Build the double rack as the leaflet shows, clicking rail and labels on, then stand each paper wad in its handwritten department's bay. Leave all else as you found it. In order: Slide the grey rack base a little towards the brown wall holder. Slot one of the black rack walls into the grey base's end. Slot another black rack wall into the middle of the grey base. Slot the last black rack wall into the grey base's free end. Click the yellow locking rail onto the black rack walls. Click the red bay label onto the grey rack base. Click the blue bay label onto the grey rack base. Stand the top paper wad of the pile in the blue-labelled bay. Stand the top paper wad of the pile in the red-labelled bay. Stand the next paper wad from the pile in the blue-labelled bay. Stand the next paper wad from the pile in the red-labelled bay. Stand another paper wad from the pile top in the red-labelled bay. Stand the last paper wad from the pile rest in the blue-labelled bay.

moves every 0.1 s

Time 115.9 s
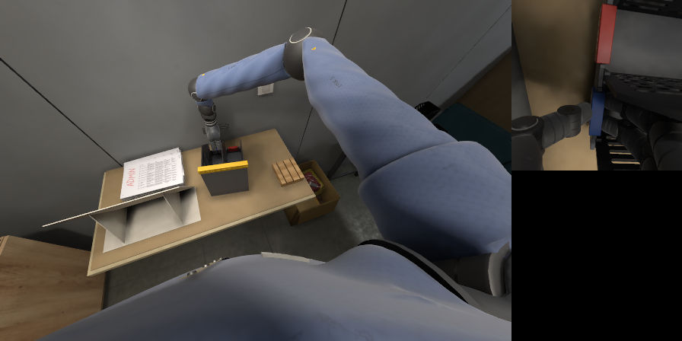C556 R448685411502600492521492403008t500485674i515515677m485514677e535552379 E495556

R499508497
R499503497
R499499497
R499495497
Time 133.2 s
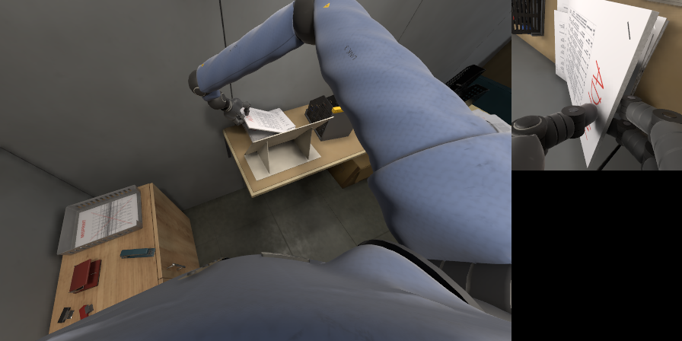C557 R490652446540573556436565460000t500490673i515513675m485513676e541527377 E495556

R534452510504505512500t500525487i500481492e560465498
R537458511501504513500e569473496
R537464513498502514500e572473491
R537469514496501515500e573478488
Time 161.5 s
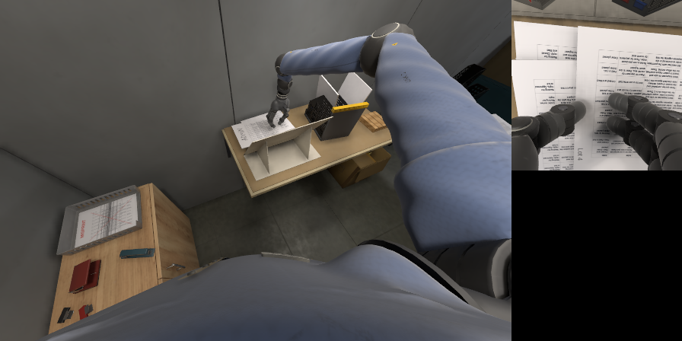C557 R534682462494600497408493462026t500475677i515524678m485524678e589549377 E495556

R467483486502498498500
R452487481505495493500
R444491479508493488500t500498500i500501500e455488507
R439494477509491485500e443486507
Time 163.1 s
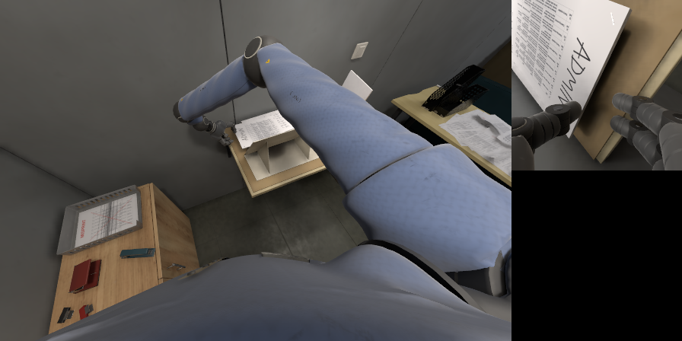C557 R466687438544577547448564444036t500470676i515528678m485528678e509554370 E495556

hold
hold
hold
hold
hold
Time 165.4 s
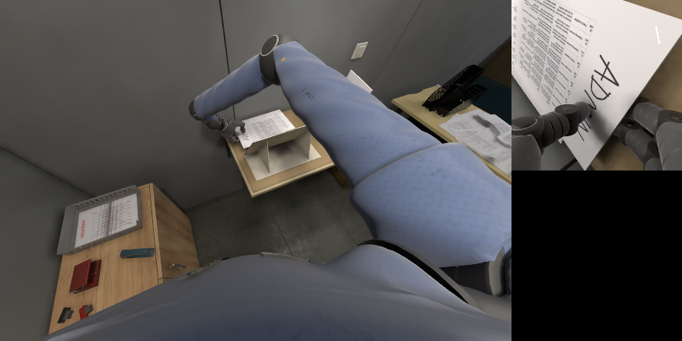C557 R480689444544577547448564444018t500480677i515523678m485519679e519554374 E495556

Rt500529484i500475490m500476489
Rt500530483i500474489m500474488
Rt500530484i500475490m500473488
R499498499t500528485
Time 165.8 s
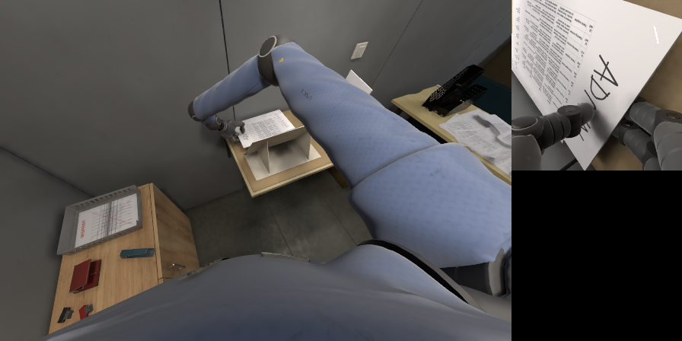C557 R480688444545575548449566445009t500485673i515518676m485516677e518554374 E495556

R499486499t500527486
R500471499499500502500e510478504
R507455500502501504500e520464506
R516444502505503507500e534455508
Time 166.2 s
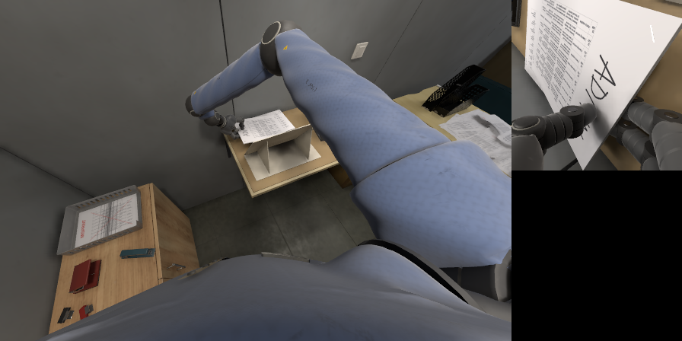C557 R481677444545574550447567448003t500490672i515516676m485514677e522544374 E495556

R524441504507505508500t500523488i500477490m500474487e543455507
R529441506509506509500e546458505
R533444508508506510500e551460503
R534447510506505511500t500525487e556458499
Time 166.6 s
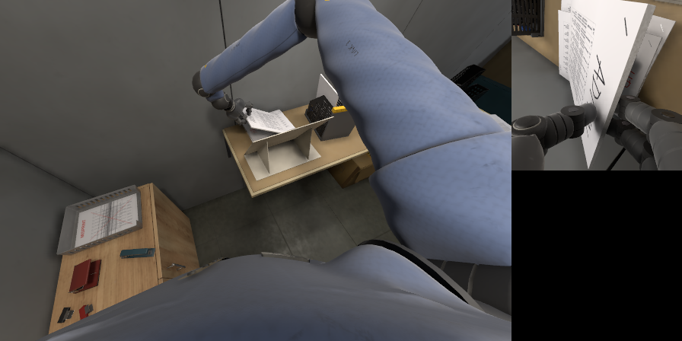C557 R493652447539573556435565460000t500489673i515512675m485511676e542524377 E495556

R536454512503504513500e563458495
R537461513499503514500t500526486i500483493m500476488e570468493
R537466514497502515500e576479491
R537471514495501516500e579489489
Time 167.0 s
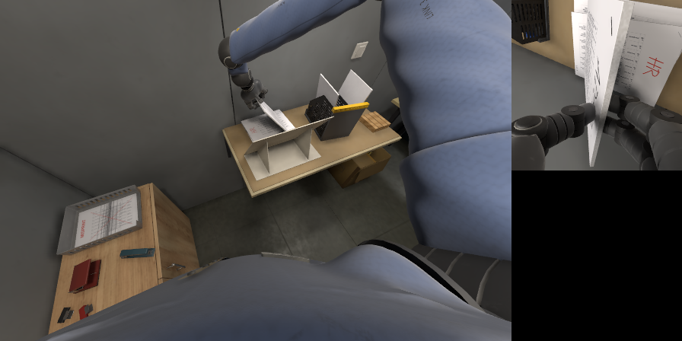C557 R508635453525580555421550464000t500489674i515511675m485511676e572507374 E495556

R536474514494500516500e577495486
R536472515493500516500e576499482
R537467514493499518500e574501478
R537461514493499518500
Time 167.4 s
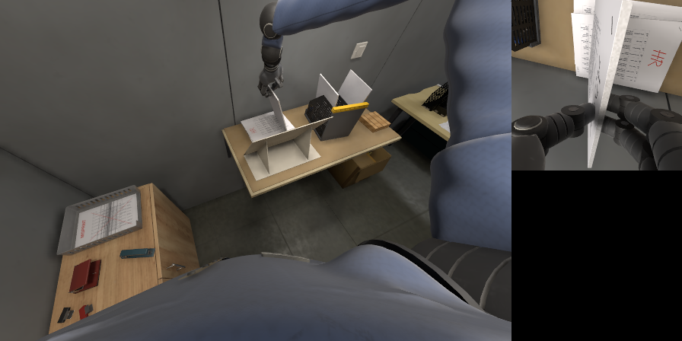C557 R523624459504589546411525461000t500489674i515512675m485510676e604505365 E495556

R537453511494500518500
R536446508495501516500t500528484i500482492m500479489e553498473
R533442502496501510500e536489476
R529439497498501505500e524483479
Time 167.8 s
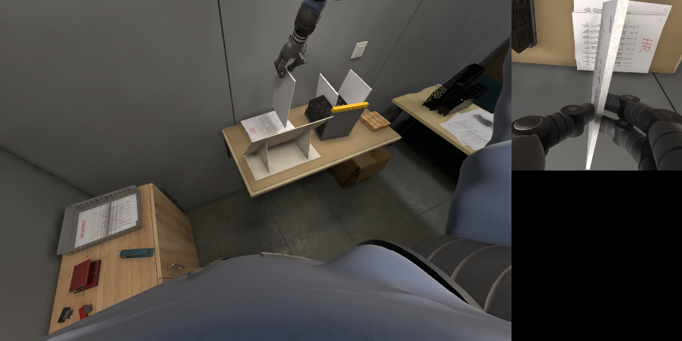C557 R538602462484591539408501460000t500488675i515511675m485509675e626501353 E495556

R527439495499502502500e518480480
R527439494500502501500e514480481
R529439494500502500500e513480480
R533442493499503501500e513481480
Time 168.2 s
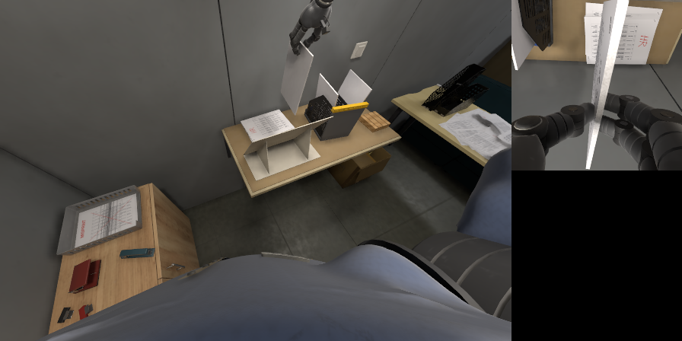C557 R551576461483590539407498463000t500488675i515511675m485509675e635491343 E495556

R540447491499503501500e516485479
R546455490499502500500e519490478
R553464489499502501500e523495476
R557471488499503501500e525500476
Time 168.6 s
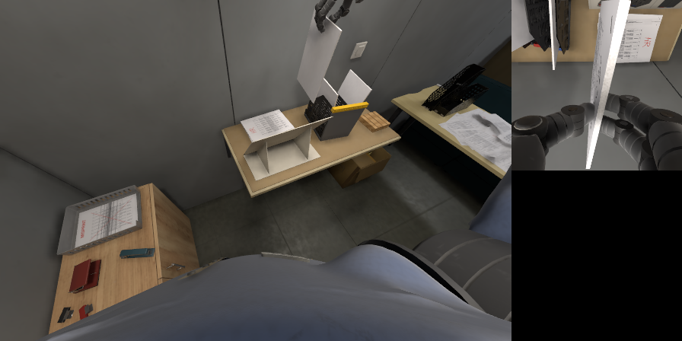C557 R572556457482590539406496466000t500488674i515511675m485509675e645486331 E495556

R561476487500503500500e526503476
R560481487500502500500e524505477
R559494487499503501500e525511479
R556509488499503501500e525517481
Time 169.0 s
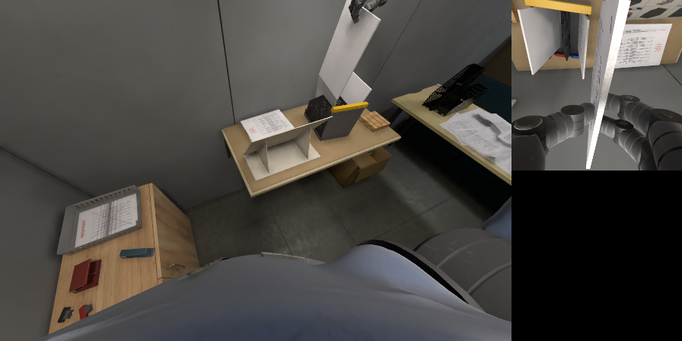C556 R599550452482590539405494470000t500488674i515511675m485509675e657488319 E495556

R545525490499502500500e523522485
R532533493500502500500e519524491
R518527495500502500500e513519495
R507515496e507511498
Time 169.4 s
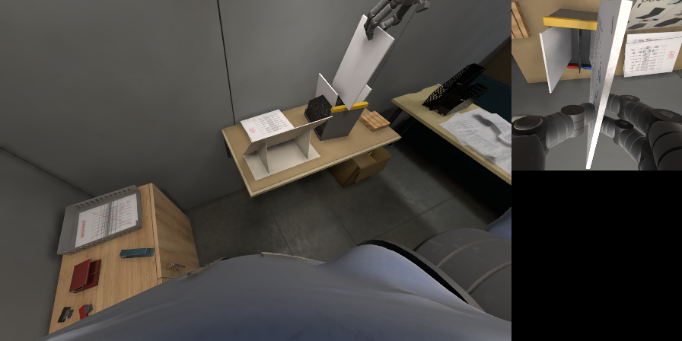C556 R614563449482590539404492473000t500488674i515511675m485509676e666497313 E495556

R500504497
hold
hold
hold
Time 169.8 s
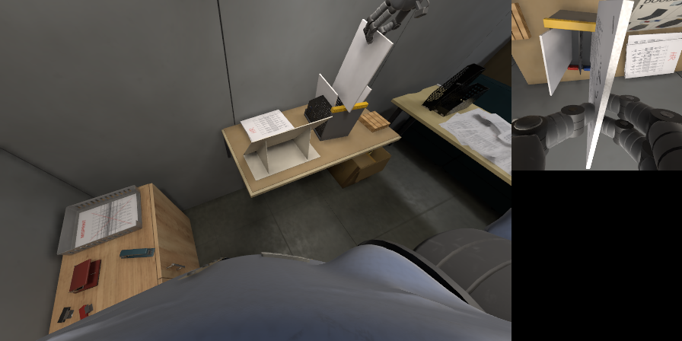C556 R615565449482590539404493473000t500488674i515512675m485509676e667498313 E495556

hold
hold
R498497498
R497496498
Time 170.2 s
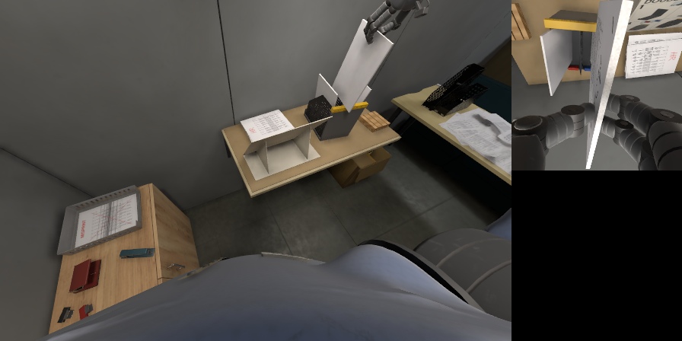C556 R615565449482590539404492473000t500488674i515512675m485509676e667498313 E495556

hold
R498497498
hold
hold
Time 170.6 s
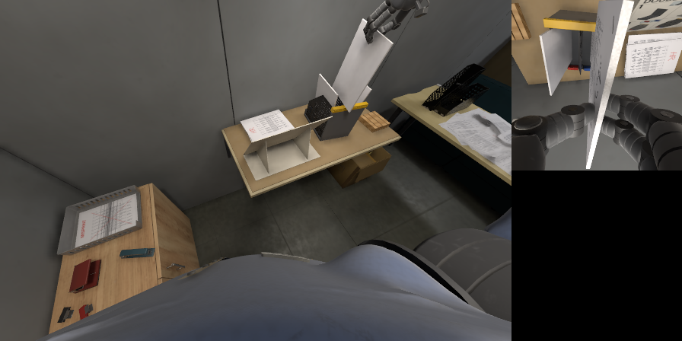C556 R615565449482590539404493473000t500488674i515512675m485509676e667498313 E495556

R497497506
R494497518
R490497534500499499500
R488497548500498498500e460490544
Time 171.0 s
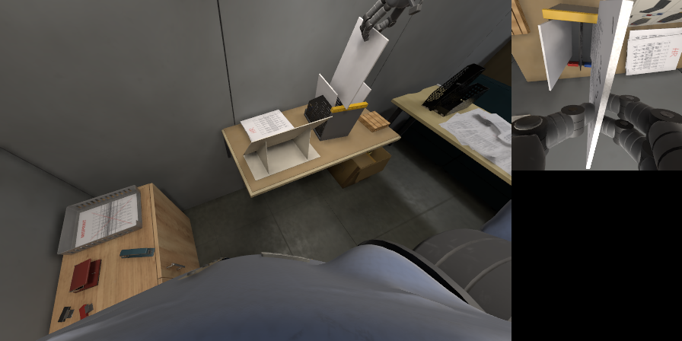C556 R613564458482591538404493473000t500488674i515512675m485510676e660496321 E495556

R488500548500498497500e458492543
R490505539500498498500e465500536
R496519523e482511524
R501535507e500521512
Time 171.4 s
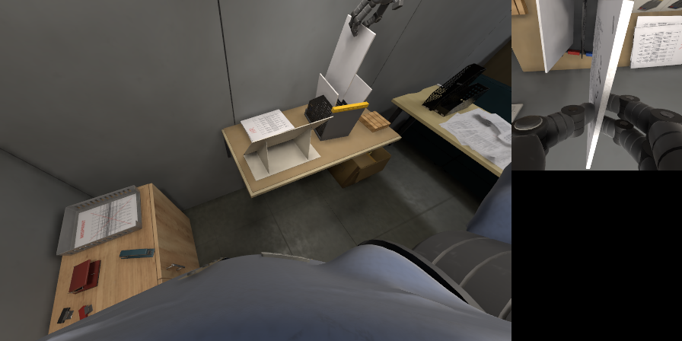C557 R610569475483592536405494470000t500489674i515512675m485509676e647495334 E495556

R504548497e510527505
R505555495e512531504
R503557496e510531505
R500558496e508531506
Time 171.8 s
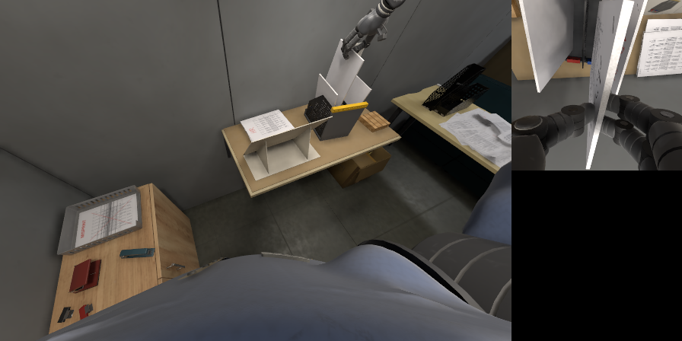C556 R611593475483591537405495470000t500489674i515512675m485510676e651506336 E495556

R500552496501500499500e507528504
R501543495e506525503
R501535494e504522504
R501531494e502518504
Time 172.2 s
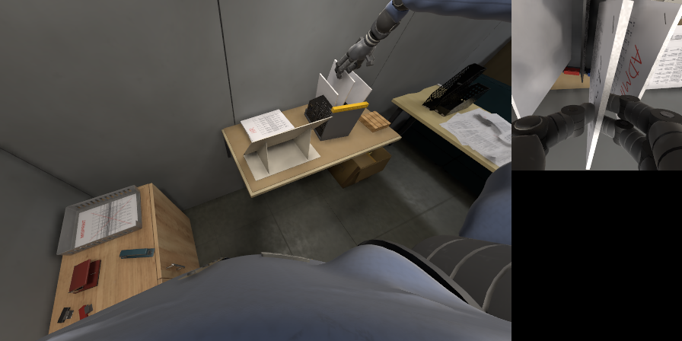C557 R613615474484591537405496470000t500489674i515512675m485509676e654516336 E495556

R500529494
R500528495t500527484i500484493m500479489
R497521496500500499500t500514493i500492497m500490495
R491509496501500497500t500499500i500500501m500500501
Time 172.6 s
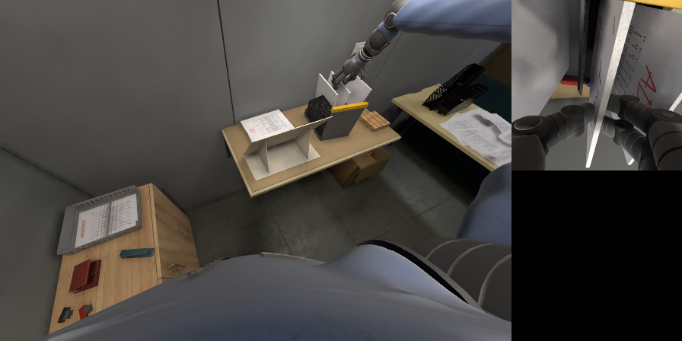C557 R612627473484591537405496470000t500489674i515512675m485510676e655521337 E495556

R491502496t500498500i500501500m500501500
R495502497i500501500m500501500
hold
hold
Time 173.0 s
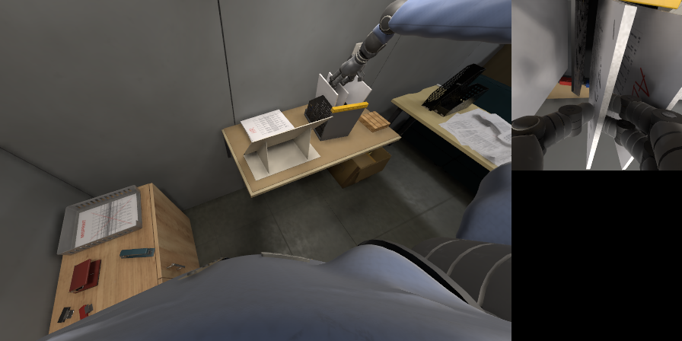C556 R611628473486591538405498470005t500486675i515514676m485512676e655521338 E495556

R499497498
R494491497
R489483496t500497500i500504499m500503499
R488474496t500490501i500509501m500510501
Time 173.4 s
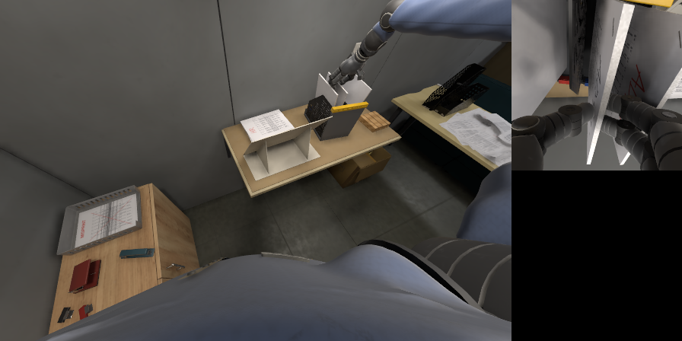C557 R609625472486591538405498470005t500485675i515514676m485513676e655520337 E495556

R489468497t500488502i500512502m500511502e493486503
R484464500498499499500t500492502i500513503
R476463503497499499500t500497501i500505502m500504501
R463471507495498498500i500499500
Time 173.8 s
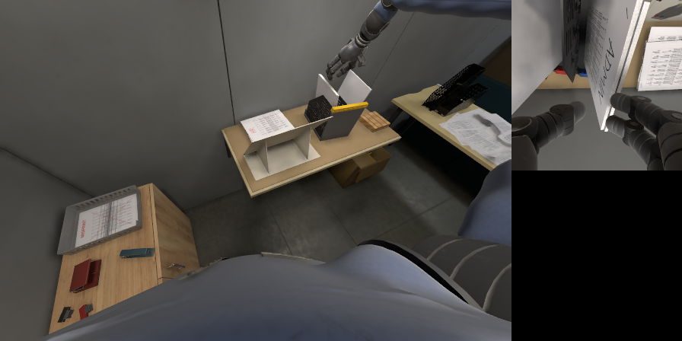C556 R602611472486592536405498469027t500475677i515526678m485523678e650512339 E495556

R455483509493498498500i500497500
R454506510493498498500e454498535
R457527509493497498500e455509535
R461540507493497498500e456520535
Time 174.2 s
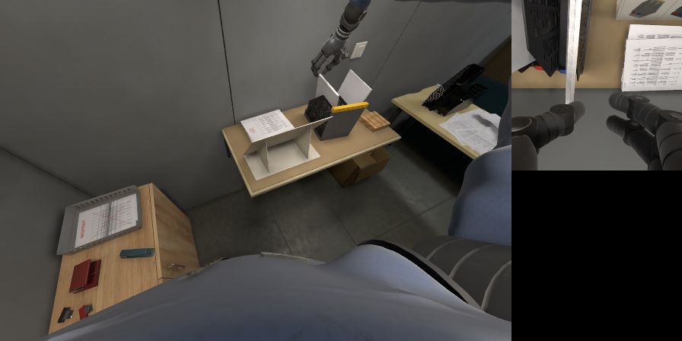C557 R583613477488596526406498465026t500475677i515524678m485523678e632510353 E495556

R463545506493498498500e454524534
R463546505493498498500e452527532
R462547505494497499500e451531531
R467549505494497498500
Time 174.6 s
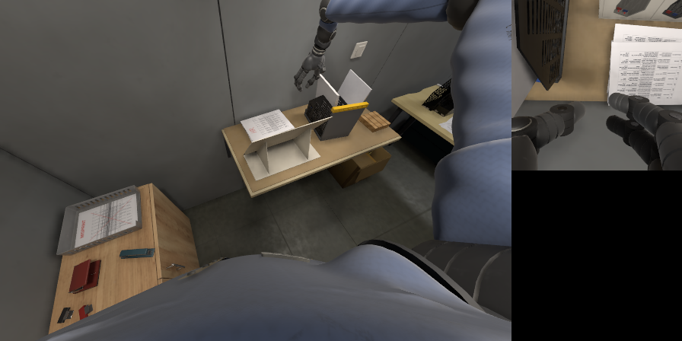C557 R567635479489598514408496462026t500475677i515524678m485523678e612520366 E495556

R472551504494497498500
R476555503493498499500
R482556503493498499500
R486552502495497498500
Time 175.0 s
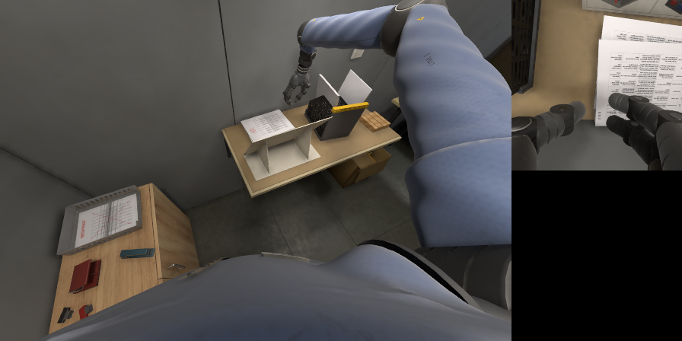C557 R557660482491600502409493459026t500475677i515524678m485523678e590538376 E495556

R489545500496498498500e448553512
R492531499497499499500
R495518498498499499500
R498505498
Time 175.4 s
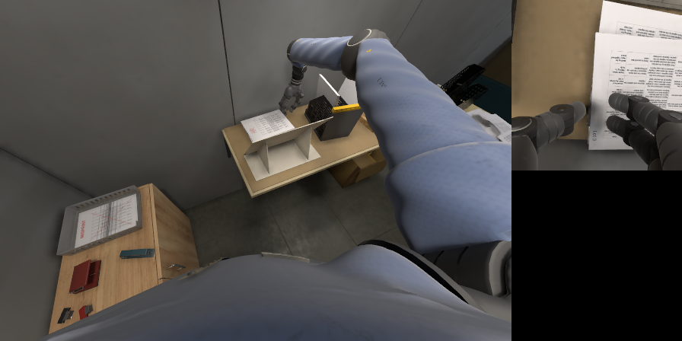C557 R554675482493600496410492457026t500475677i515524678m485523678e575554378 E495556

hold
hold
hold
R495511494
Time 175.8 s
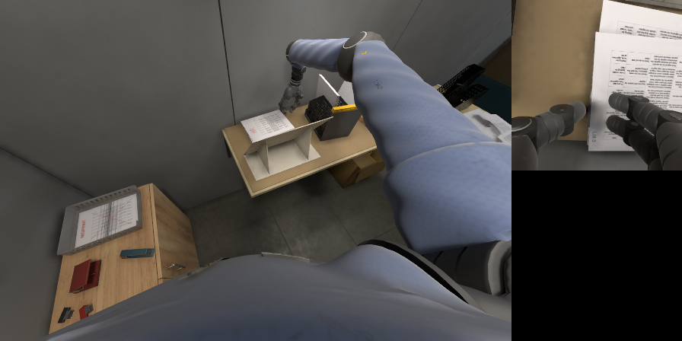C557 R554676483493600496410492457026t500475677i515524678m485523678e574554379 E495556

R491522492
R492523492
R493518493501501500500
R490512492
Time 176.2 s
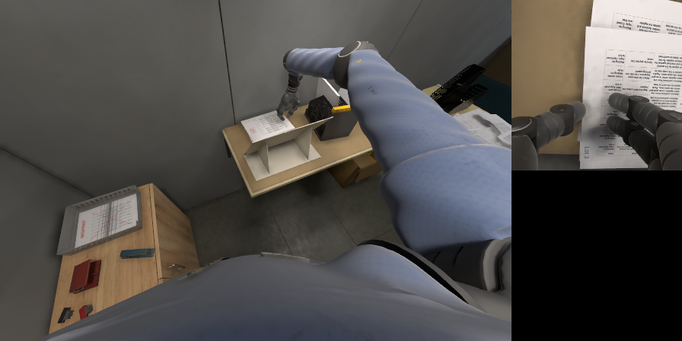C557 R551685480493600496410492458026t500475677i515524678m485523678e574560378 E495556

R486505490
R480501487
R476501486
R473501486
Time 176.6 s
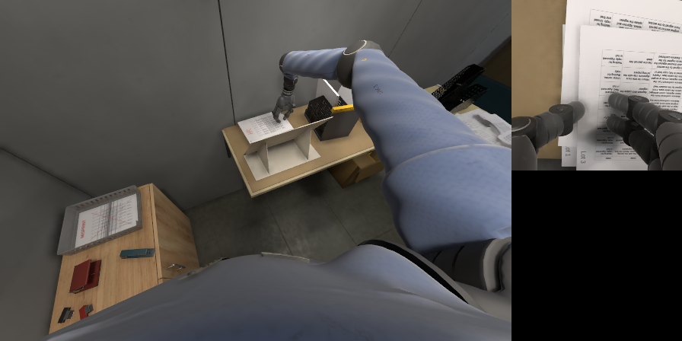C557 R543687477493600497410493458027t500474677i515523678m485523678e575559379 E495556

R473501486t500502500
R475501486
R478500487
R485493490t500503500i500501501
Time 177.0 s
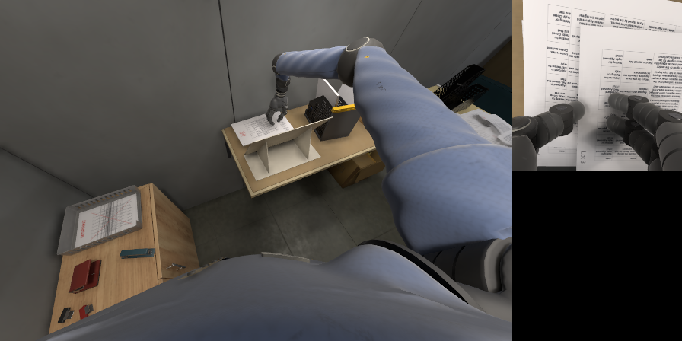C557 R533686472494600497410493458027t500474677i515523678m485523678e576557379 E495556

R490485493t500498499i500505500m500505500
R483482490500499500500t500495500i500505500
R468483484502498498500e490487503
R453487479505495493500e477485504
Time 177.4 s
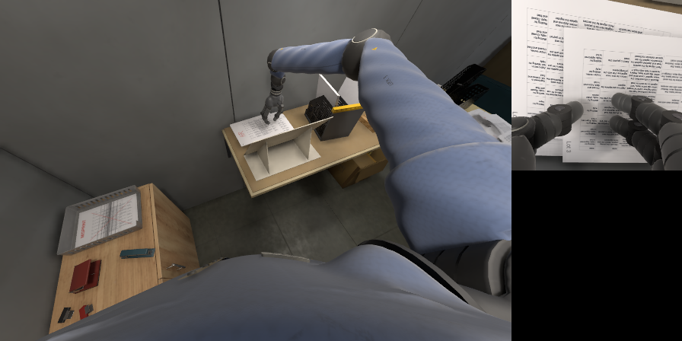C557 R524681468495600498410495456034t500471677i515528678m485527678e577552378 E495556

R444491476508492488500m500501500e464486505
R441494475510491486500e455489504
R441493475511491486500
R443494475511491486500
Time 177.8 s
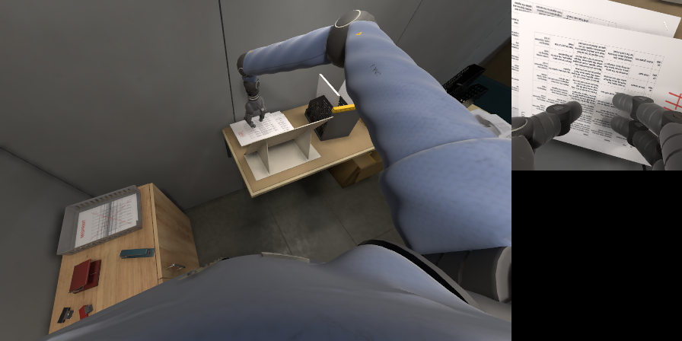C557 R501677458513598514418519446035t500470677i515528678m485528678e561544380 E495556

R443498473511491486500
R443495475511491485500e428499493
R443496475510491485500e422501488
R447500477510491486500e424506484
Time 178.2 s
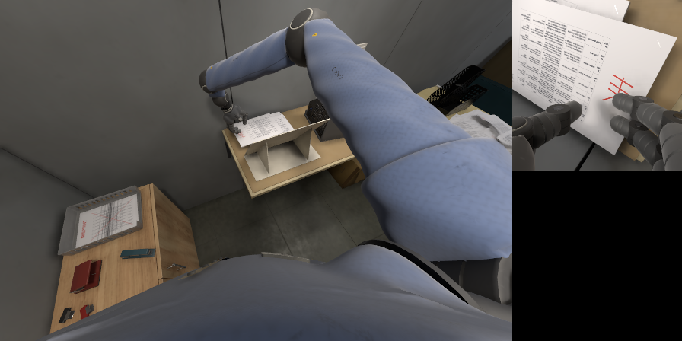C557 R477677448530590532433544441036t500470677i515528678m485528678e532542377 E495556

R455507479510491487500
R471518486509493489500
R486530492507495491500
R496528497504497494500e485542493
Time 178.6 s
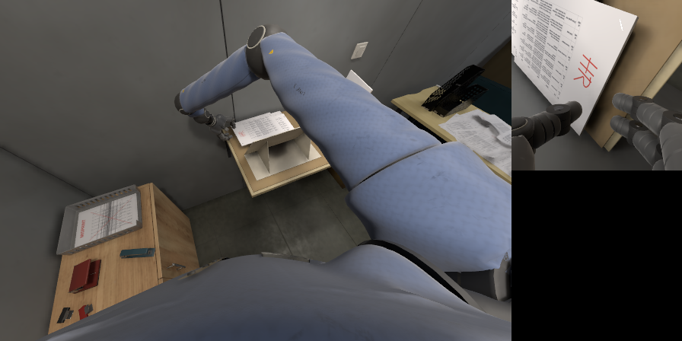C556 R464683443540579547448562441036t500470677i515528678m485528678e509550371 E495556

R500518499502498497500
R504509500
hold
hold
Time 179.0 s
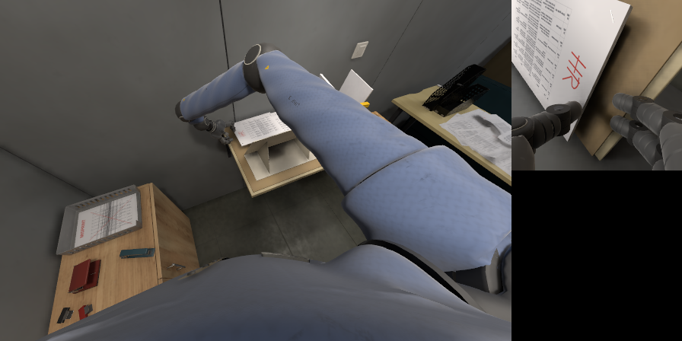C557 R464689443542577549451564441036t500470677i515528678m485528678e508557370 E495556

R499498498
R501499499
R509501504
R518502508501500500500
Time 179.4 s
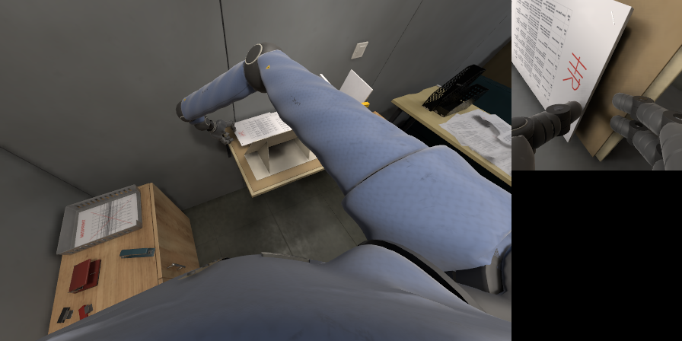C557 R466689444542577549451564441036t500470677i515528678m485528678e510557371 E495556

R522502510
R523500509t500504500i500496500m500496500
R520498508t500505500i500495500m500495500
R514498505t500505500i500495500
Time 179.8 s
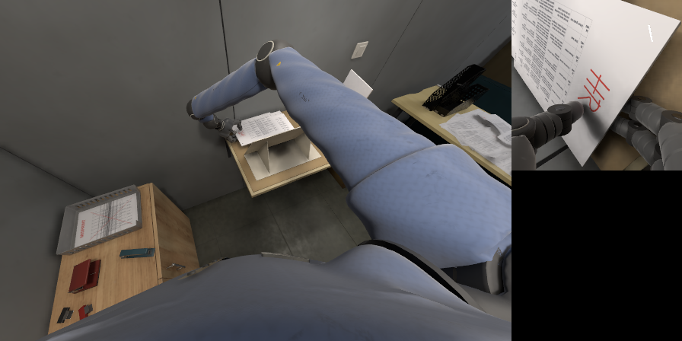C557 R475690448541576549451565442030t500473677i515526678m485526678e517556373 E495556

R507498502t500505500i500495500m500495500
Rt500505500i500499500m500495500
Rt500505500i500501500
Rt500505500i500501500m500495500
